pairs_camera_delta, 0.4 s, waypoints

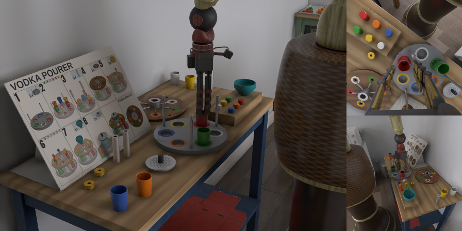R 91 -36 1398, 1 91 40, 10 40 -91, 55. Camera 1448, -1 -91 -41

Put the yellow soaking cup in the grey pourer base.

position x=-1 y=-73 z=-26 rotation rx=+0.1 ry=+0.4 rz=+0.3
